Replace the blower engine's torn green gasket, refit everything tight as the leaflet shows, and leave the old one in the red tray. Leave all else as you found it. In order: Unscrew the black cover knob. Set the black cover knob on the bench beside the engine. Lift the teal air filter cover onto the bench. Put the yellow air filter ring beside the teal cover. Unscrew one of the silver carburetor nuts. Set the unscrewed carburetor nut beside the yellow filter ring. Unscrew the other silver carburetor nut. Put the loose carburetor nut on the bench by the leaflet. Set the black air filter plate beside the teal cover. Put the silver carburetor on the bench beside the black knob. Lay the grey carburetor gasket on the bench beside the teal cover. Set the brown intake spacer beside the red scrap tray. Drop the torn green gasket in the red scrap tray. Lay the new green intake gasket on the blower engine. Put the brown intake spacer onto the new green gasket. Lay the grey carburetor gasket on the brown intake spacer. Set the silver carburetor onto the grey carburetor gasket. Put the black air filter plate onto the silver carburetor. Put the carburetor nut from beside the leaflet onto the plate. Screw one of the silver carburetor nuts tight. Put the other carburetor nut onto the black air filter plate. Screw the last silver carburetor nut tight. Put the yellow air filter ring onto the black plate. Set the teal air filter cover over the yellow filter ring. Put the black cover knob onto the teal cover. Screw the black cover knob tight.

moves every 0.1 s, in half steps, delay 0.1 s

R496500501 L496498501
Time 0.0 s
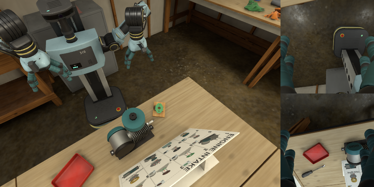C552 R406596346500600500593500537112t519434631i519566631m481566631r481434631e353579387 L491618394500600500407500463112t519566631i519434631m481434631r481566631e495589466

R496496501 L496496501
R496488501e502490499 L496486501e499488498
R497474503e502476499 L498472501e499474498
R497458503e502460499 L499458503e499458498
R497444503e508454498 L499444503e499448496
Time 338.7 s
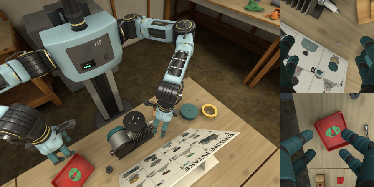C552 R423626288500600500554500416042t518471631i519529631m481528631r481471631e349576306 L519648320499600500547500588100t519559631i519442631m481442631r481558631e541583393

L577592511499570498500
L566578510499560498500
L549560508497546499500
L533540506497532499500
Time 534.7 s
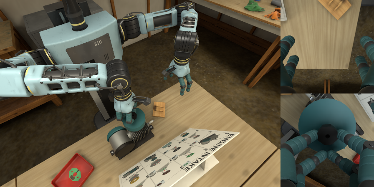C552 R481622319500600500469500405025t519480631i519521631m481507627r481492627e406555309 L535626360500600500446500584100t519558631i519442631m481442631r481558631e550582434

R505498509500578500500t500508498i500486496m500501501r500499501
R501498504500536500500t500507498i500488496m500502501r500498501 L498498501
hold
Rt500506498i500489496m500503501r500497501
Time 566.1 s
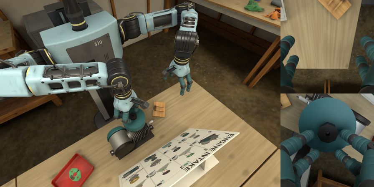C552 R480622319500600500463500407038t518473631i519527631m481522630r481477630e405556307 L535626360500600500446500584100t519558631i519442631m481442631r481558631e550582434

R498500482500382500500e500526485
R499500490500424500500
hold
hold
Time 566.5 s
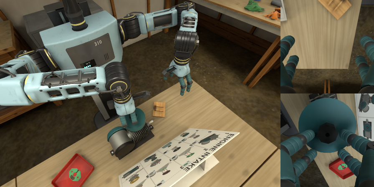C552 R480622316500600500530500405037t518473631i519526631m481526631r481474631e405560305 L535626360500600500446500584100t519558631i519442631m481442631r481558631e550582434

hold
hold
R495500506499544498500
R495500512499582498500
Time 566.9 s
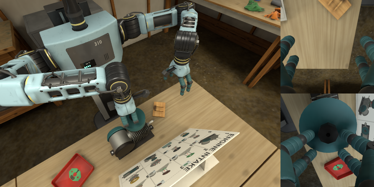C552 R480622316500600500535500406037t518473631i519526631m481526631r481474631e405561305 L535626360500600500446500584100t519558631i519442631m481442631r481558631e550582434

R494500513500580500500
R495498510500550500500
hold
hold
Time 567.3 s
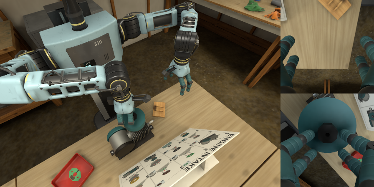C552 R480622318500600500498500400037t518473631i519526631m481526631r481474631e404559306 L535626360500600500446500584100t519558631i519442631m481442631r481558631e550582434

hold
hold
Rt500505500i500495500m500496500r500505500
hold
R498500501500502500500i500495500m500496500
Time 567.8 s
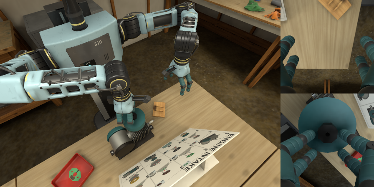C552 R480622318500600500495500400033t518476631i519524631m481525631r481476631e404559306 L535626360500600500446500584100t519558631i519442631m481442631r481558631e550582434

Rt500504500i500495500m500496500r500504500
Rt500504500i500499500m500496500r500504500
R496498501500506500500t501500500i500498499m500500501r500501500
R497498505500524500500t500513495i500477491m500480492r500520492e502490506
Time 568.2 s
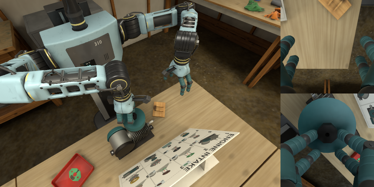C552 R480622318500600500494500400027t518479631i519522631m481520631r481480631e405559306 L535626360500600500446500584100t519558631i519442631m481442631r481558631e550582434

R498500507500548500500t500526487i500459476m500463478r500537478
R499500511500564500500t500533480i500452465m500457467r500543467
R500498513500568500500t500530484i500456470m500473480r500527480
R499498509500552500500t501527486i500459473m500477484r500523484
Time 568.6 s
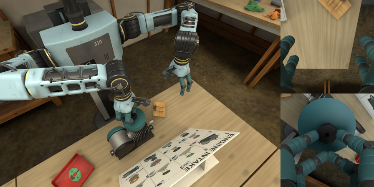C552 R480623319500600500470500405023t518481630i519520631m481505625r481496625e405557307 L535626360500600500446500584100t519558631i519442631m481442631r481558631e550582434

Rt501525488i500460476m500479486r500521486
Rt502524489i500462478m500480488r500519488
Rt502523490i500463479m500481489r500518489
Ri500464480m500482489
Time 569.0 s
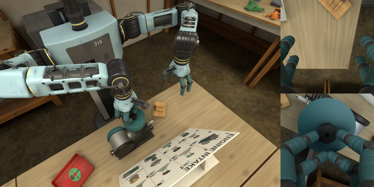C552 R481623319500600500455500411024t517480630i519520631m481505626r481495625e406556308 L535626360500600500446500584100t519558631i519442631m481442631r481558631e550582434

Rt502522490m500483489r500517489
Rt501512496i500481492m500491495r500509495
Rt499500500i500501500m500500499r500501500
R496498501499502498500t500498500i500502500m500502500r500498500
Rt500496500i500504500m500504500r500496500
Rt501494500i500505500m500511502r500488502
R498500501500498500500t501493501i500505500m500514504r500485504
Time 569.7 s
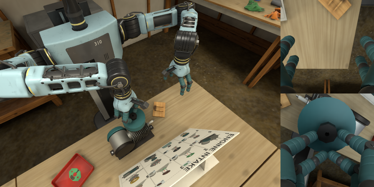C552 R480622320500600500454500411030t517478630i519523631m481508626r481493626e405556308 L535626360500600500446500584100t519558631i519442631m481442631r481558631e550582434

Rt501498501i500502500m500513504r500486504
Rm500510503r500490503
Rt501501500r500493502
Rm500504501
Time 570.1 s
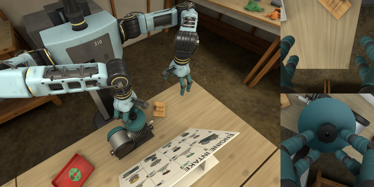C552 R481622320500600500455500411038t518473631i519527631m481523630r481477630e405556308 L535626360500600500446500584100t519558631i519442631m481442631r481558631e550582434

hold
hold
Rt500488500i500511500m500513500r500487500
Rt500484500i500516500m500517500r500483500
Rt500486500
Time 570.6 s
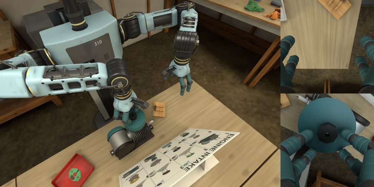C552 R481623320500600500455500411048t519468631i519531631m481531631r481469631e405556308 L535626360500600500446500584100t519558631i519442631m481442631r481558631e550582434

Rm500509500r500491500
hold
hold
R497490499
R496478499e498490507
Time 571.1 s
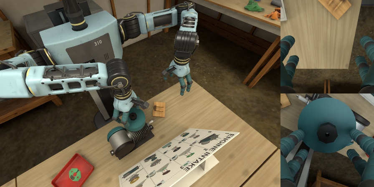C552 R481622320500600500455500411069t519457631i519542631m481542631r481457631e405556308 L535626360500600500446500584100t519558631i519442631m481442631r481558631e550582434

R486462494502494499500e487486504
R468450485500484500500
R440456469500470500500
R408478449500454500500
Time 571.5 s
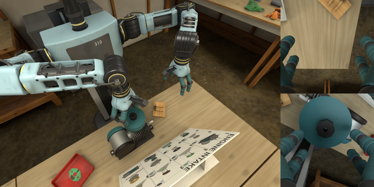C552 R479618319500600500458500409069t519457631i519543631m481543631r481457631e403554308 L535626360500600500446500584100t519558631i519442631m481442631r481558631e550582434

R386504438500442500500
R373520431500436500500e376534468
R370528428501434502500e375540477
R369530431501434502500e374544488
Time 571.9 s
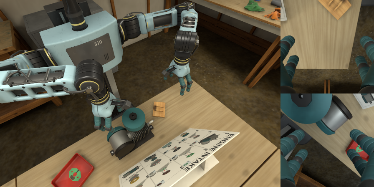C552 R463616310501600500485500401069t519457631i519543631m481543631r481457631e386557303 L535626360500600500446500584100t519558631i519442631m481442631r481558631e550582434

R369532431499432503500e377552495
R371532430499432503500e380556505
R376532433499436503500e391554514
R386530440501442502500
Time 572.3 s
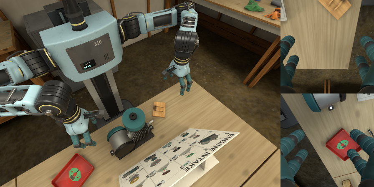C552 R442621298501600500523500403069t519457631i519543631m481543631r481457631e365565302 L535626360500600500446500584100t519558631i519442631m481442631r481558631e550582434

R407524452501452502500
R430518464499464503500
R455510479499478503500
R475506489499488503500
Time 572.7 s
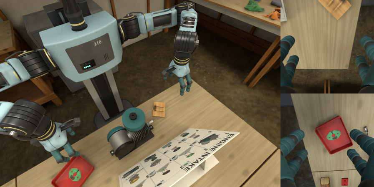C552 R426625289502600501550500413069t519457631i519543631m481543631r481457631e351573305 L535626360500600500446500584100t519558631i519442631m481442631r481558631e550582434

R491502497
hold
hold
hold
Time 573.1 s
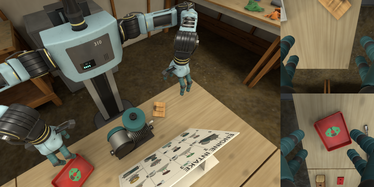C552 R423626288501600500554500416069t519457631i519543631m481543631r481457631e349574306 L535626360500600500446500584100t519558631i519442631m481442631r481558631e550582434

hold
hold
R501500502
hold
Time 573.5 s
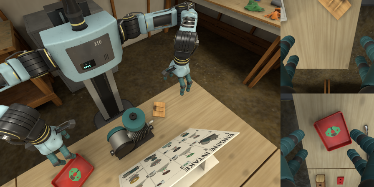C552 R423626288500600500554500416069t519457631i519543631m481543631r481457631e349574306 L535626360500600500446500584100t519558631i519442631m481442631r481558631e550582434

hold
hold
hold
hold
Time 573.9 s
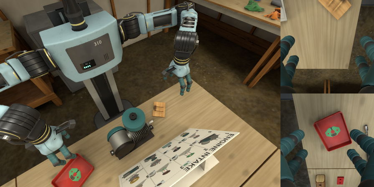C552 R423626288500600500554500416069t519457631i519543631m481543631r481457631e349574306 L535626360500600500446500584100t519558631i519442631m481442631r481558631e550582434

done
